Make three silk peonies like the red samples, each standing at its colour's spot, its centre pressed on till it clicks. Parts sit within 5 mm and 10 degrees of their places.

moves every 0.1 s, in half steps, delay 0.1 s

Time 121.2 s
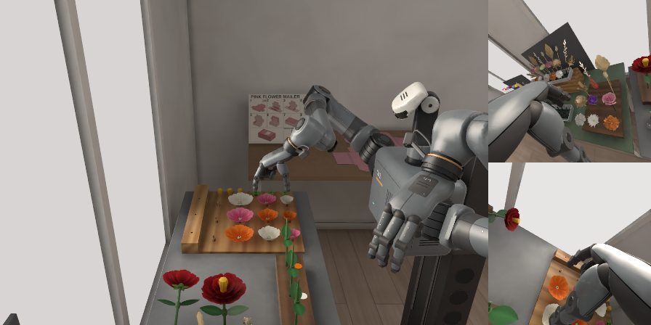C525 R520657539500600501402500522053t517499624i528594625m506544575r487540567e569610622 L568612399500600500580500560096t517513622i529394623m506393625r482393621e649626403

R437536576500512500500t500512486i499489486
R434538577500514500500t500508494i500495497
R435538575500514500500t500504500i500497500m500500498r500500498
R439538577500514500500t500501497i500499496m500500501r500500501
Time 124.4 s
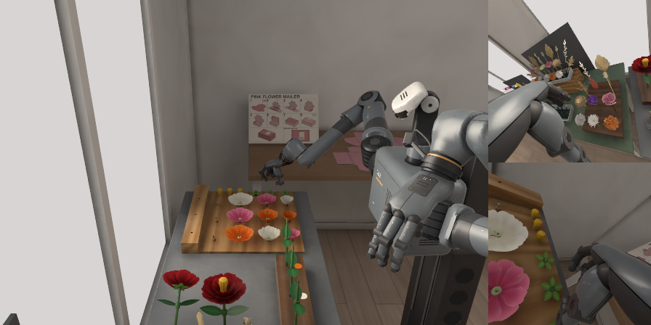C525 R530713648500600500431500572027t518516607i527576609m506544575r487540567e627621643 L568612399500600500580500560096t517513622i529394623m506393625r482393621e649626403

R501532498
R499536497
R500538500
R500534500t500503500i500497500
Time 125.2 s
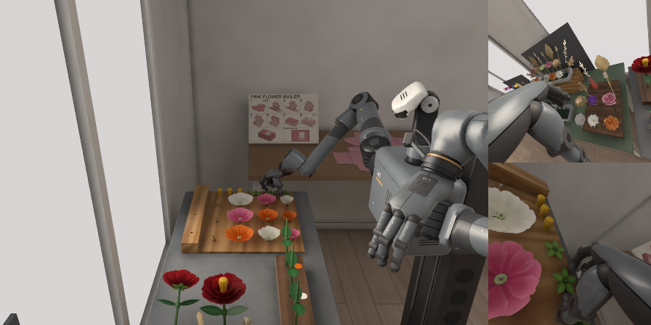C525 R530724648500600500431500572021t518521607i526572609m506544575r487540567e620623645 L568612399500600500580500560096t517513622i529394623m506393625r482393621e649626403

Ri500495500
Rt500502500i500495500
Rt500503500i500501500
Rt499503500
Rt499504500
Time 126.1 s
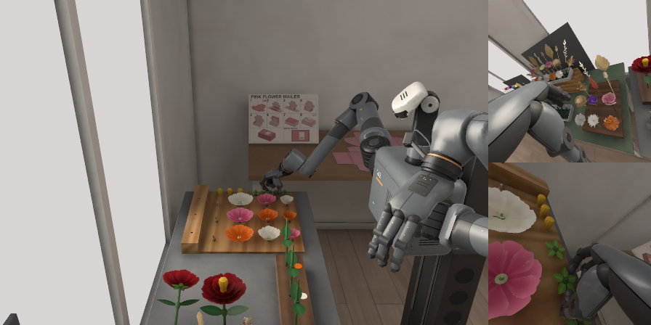C525 R530724648500600500431500572012t517528608i526570609m506544575r487540567e620623645 L568612399500600500580500560096t517513622i529394623m506393625r482393621e649626403

Rt500499500
Rt500499499i500497499m500500499r500500499
Rt500500499i500496499m500500497r500500497
hold
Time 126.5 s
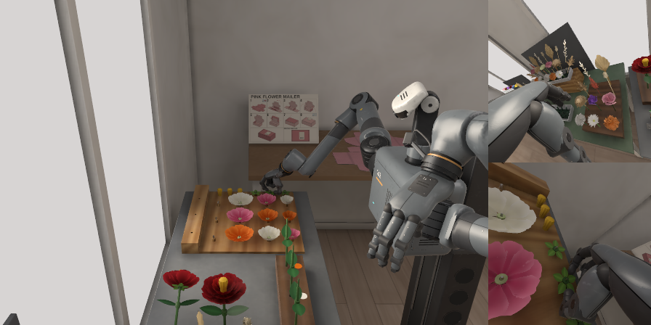C525 R530724648500600500431500572012t517527607i526569609m506544574r487540566e620623645 L568612399500600500580500560096t517513622i529394623m506393625r482393621e649626403

R500498500m500500497r500500497
R500488500m500500497r500500497
R500478500m500500497
R499466497r500501498
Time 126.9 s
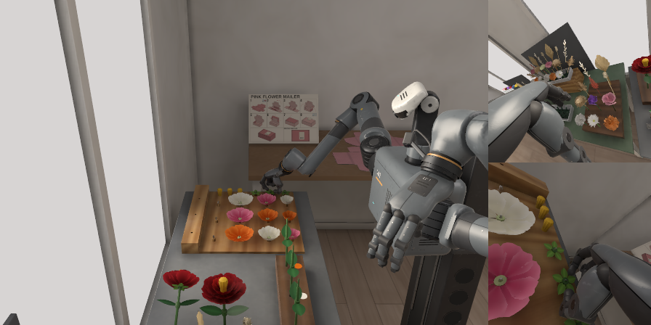C525 R530722648500600500431500572012t517527607i526567608m506544570r487540562e621623645 L568612399500600500580500560096t517513622i529394623m506393625r482393621e649626403

R496458494
R486456478500498500500
R474462457501496498500t501502500
R459464434501494498500
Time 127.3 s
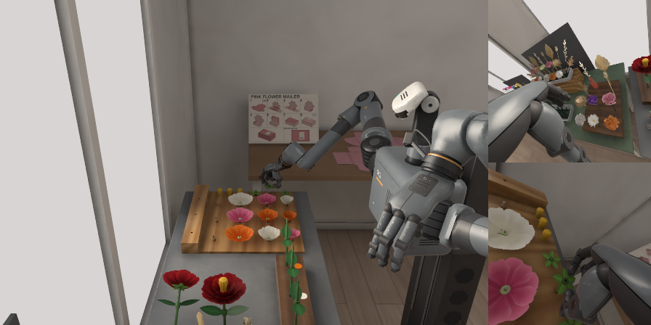C525 R528714645500600500430500572012t517527607i526567608m506544569r487541561e624622644 L568612399500600500580500560096t517513622i529394623m506393625r482393621e649626403

R450464418500492500500
R447464412500486500500
R445464411500482500500
R446466410500480500500
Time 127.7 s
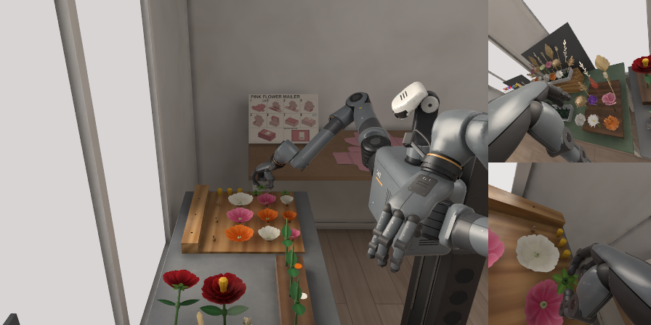C525 R518706627501600501425500566011t518528607i526567608m506544569r487541561e616623645 L568612399500600500580500560096t517513622i529394623m506393625r482393621e649626403

R446466410500480500500
R443466411500478500500
R445466411500478500500
R448466410499480502500e431498482
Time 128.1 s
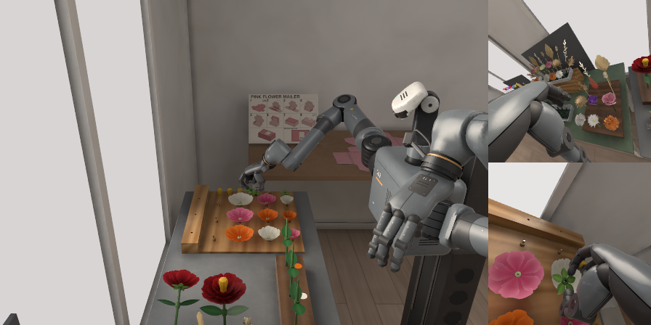C525 R506699608501600501415500553011t518528607i526567608m506544569r487541561e602625644 L568612399500600500580500560096t517513622i529394623m506393625r482393621e649626403

R452466410499480502500
R458464407500478500500
R469466403498478499500
R483464401499478502500
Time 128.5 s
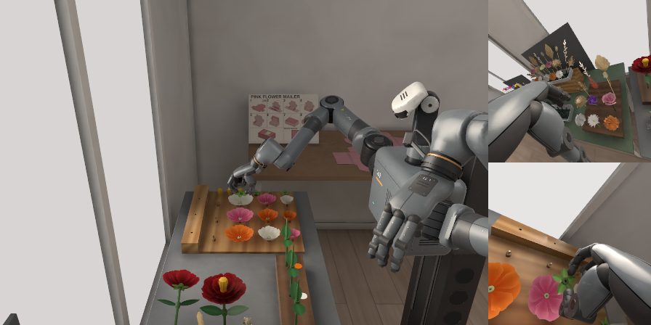C525 R497692588501600501408500539011t518528607i526567608m506544569r487541561e587625640 L568612399500600500580500560096t517513622i529394623m506393625r482393621e649626403

R498462399499476502500e458486473
R514464398500478500500
R522466399500480500500
R527466398498478499500
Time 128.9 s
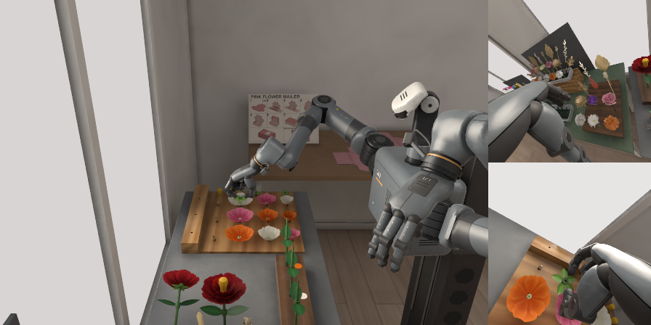C525 R498683563500600501402500522011t518528608i526567608m506544569r487541561e574622632 L568612399500600500580500560096t517513622i529394623m506393625r482393621e649626403

R528466400498478499500
R528466400500478500500e460480459
R526466399500480500500e460478454
R526468399500480500500e460480450
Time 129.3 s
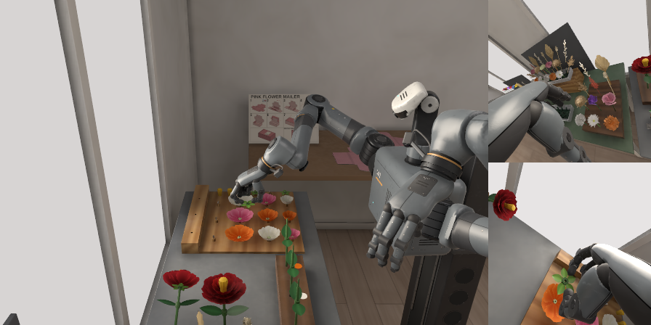C525 R504676542500600501400500506011t518528608i526567608m506544569r487541561e566618624 L568612399500600500580500560096t517513622i529394623m506393625r482393621e649626403

R529470398500478500500e461484448
R527470398498478499500e461484443
R526476399498478499500t499502499i500499500e463486438
R528478396499478502500e464486432
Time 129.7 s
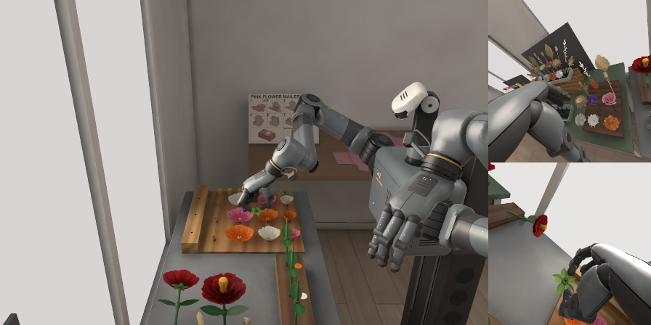C525 R509670522500600501400500492011t518528607i526567608m506544569r487541561e559616614 L568612399500600500580500560096t517513622i529394623m506393625r482393621e649626403

R530484397500480500500e466490428
R528488396498480499500e469492425
R529492394497478501500
R528494396499478502500
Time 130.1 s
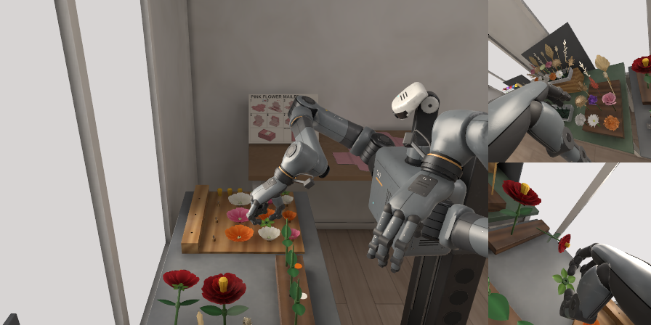C525 R515667500500600501403500476011t517528607i526568609m506544569r487541561e552613599 L568612399500600500580500560096t517513622i529394623m506393625r482393621e649626403

R529492394500478500500
R529492394500482500500e488496414
R528494396497484501500e494494411
R526494404497488501500
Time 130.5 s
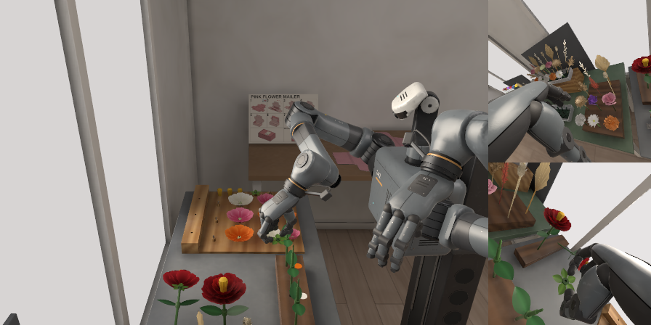C525 R521666477499600502407500462011t516528607i526568609m506544569r487541561e548613580 L568612399500600500580500560096t517513622i529394623m506393625r482393621e649626403

R525494412498492499500
R520494430500496500500
R515496445499498502500
R511496463t501501500
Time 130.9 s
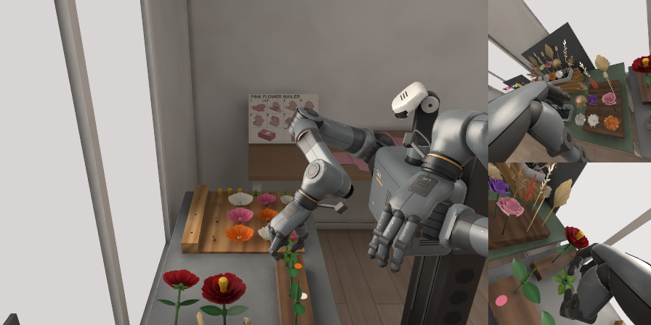C525 R526665459500600502410500457011t516528607i526568609m506544569r487541561e549613563 L568612399500600500580500560096t517513622i529394623m506393625r482393621e649626403

R506498478
R503498490
hold
hold
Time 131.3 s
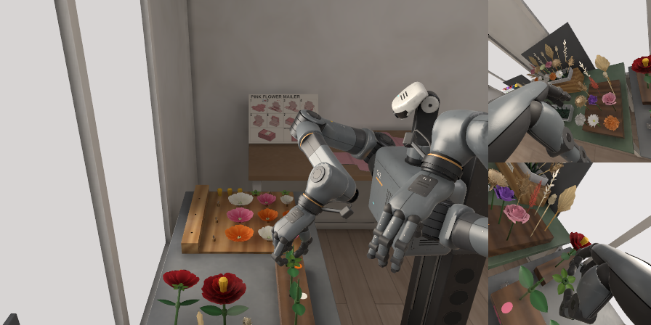C525 R527664455499600501410500457011t517528607i526568609m506544569r487541561e550613557 L568612399500600500580500560096t517513622i529394623m506393625r482393621e649626403

hold
R506506492
R515514483
R521518475
R520520472e509500471
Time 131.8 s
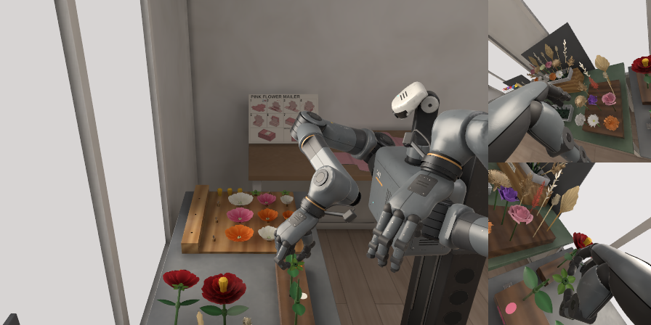C525 R529666453499600501410500457011t517528607i526568609m506544569r487541561e550614556 L568612399500600500580500560096t517513622i529394623m506393625r482393621e649626403

R515518478
R508512488
R499510497
R494510499
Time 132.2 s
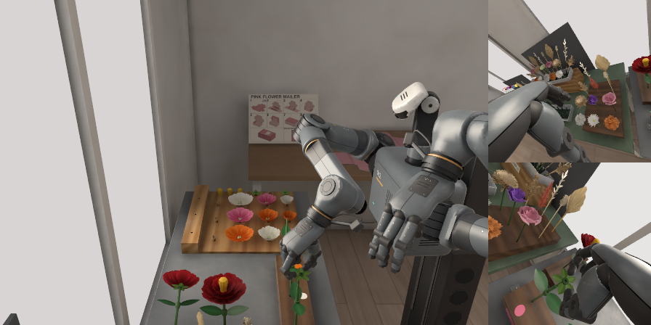C525 R532670448499600501410499457011t517528607i526568609m506544569r487541561e551615551 L568612399500600500580500560096t517513622i529394623m506393625r482393621e649626403

R494508499
R496506500
R497504501
R497504501
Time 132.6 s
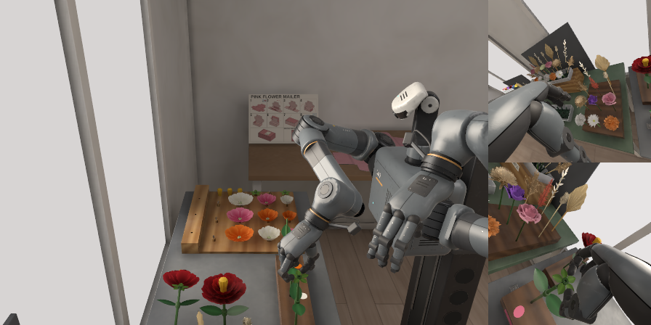C525 R531671448499600501410500457011t517528607i526568609m506544569r487541561e551615551 L568612399500600500580500560096t517513622i529394623m506393625r482393621e649626403

R496504503
R497504501
R497504501
R497504501
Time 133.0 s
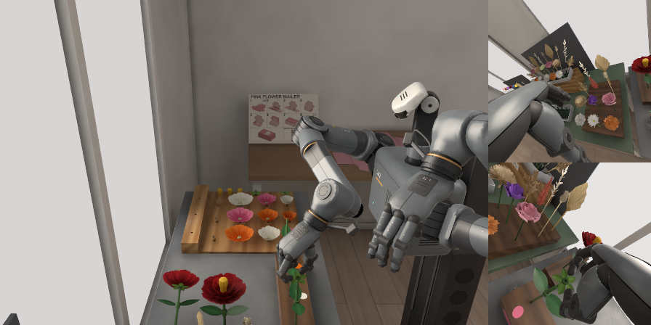C525 R530672449499600501410499457011t517528607i526568609m506544569r487541561e551616551 L568612399500600500580500560096t517513622i529394623m506393625r482393621e649626403

R498506499
R500508500
hold
hold
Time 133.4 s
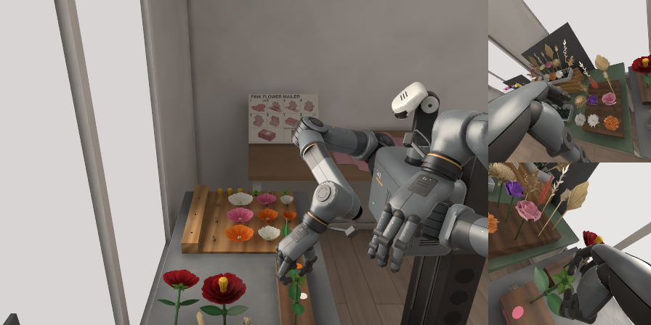C525 R530673449499600501410499457011t517528607i526568609m506544569r487541561e551617551 L568612399500600500580500560096t517513622i529394623m506393625r482393621e649626403

hold
hold
R501504503
R505510504
R505516504
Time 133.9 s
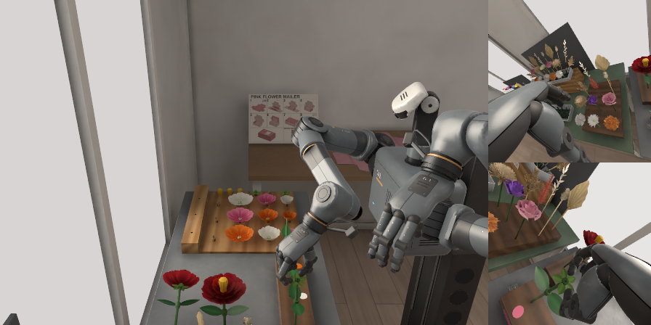C525 R530674449499600501410499457011t517528607i526568609m506544569r487541561e550617551 L568612399500600500580500560096t517513622i529394623m506393625r482393621e649626403

R504518502
R502516501
R502512501
Rt500501500i500499500
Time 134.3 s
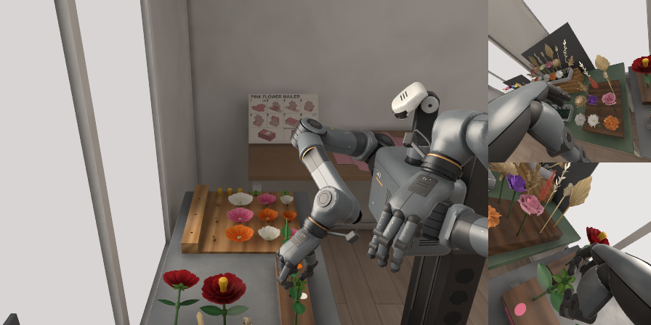C525 R531678449499600501410499457011t517528607i526568609m506544569r487541561e550618551 L568612399500600500580500560096t517513622i529394623m506393625r482393621e649626403

Rt500499500i500501500
Rt500498500i500502500
Rt500497500i500503500
Rt500496500i500503500
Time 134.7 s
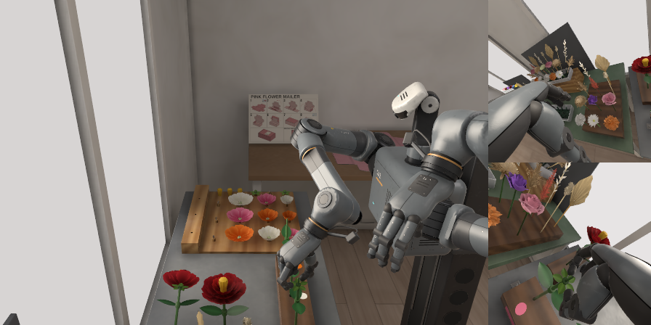C525 R531678449499600501410499457014t517526607i526569609m506544569r487541561e550618551 L568612399500600500580500560096t517513622i529394623m506393625r482393621e649626403

R500500500t500491500i501507500m500500503r500499503
Rm500500504r500499504
Rt500494500m500500505r500499505
hold
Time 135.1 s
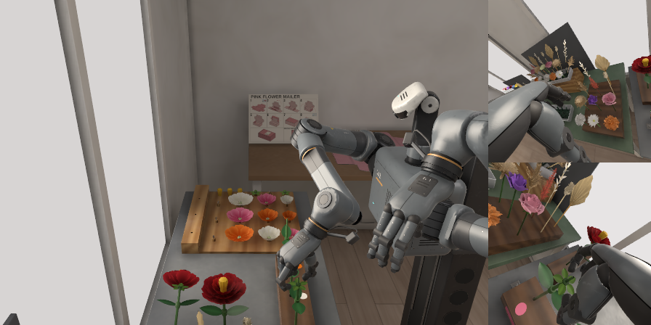C525 R531678449499600501410499457025t517518607i527576609m506544573r487540565e550618551 L568612399500600500580500560096t517513622i529394623m506393625r482393621e649626403

hold
Rm500500501r500500501
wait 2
R500486500
R500470500
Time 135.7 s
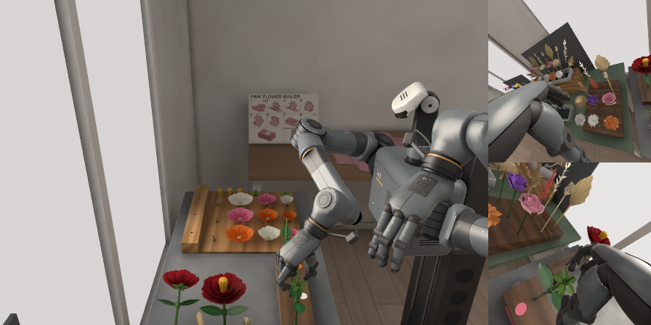C525 R531678449499600501410500457026t517517607i527576609m506544575r487540567e550618551 L568612399500600500580500560096t517513622i529394623m506393625r482393621e649626403

R499452502
R497442505500498500500e507472512
R490452522500496500500
R479470543500494500500t500499500
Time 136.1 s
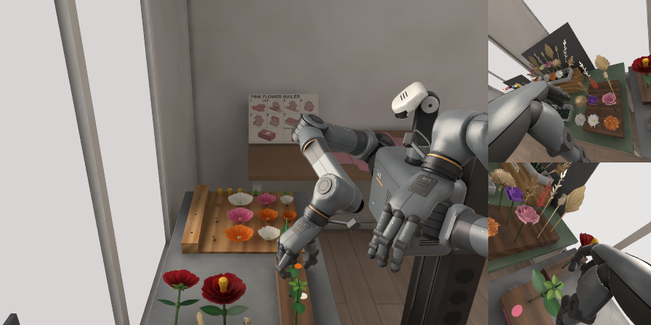C525 R530667451499600501410499456026t517517607i527576609m506544575r487540567e551614554 L568612399500600500580500560096t517513622i529394623m506393625r482393621e649626403

R466488570500490500500
R455498589500486500500
R450508600501482498500e486510607
R451512603501480498500e495512608
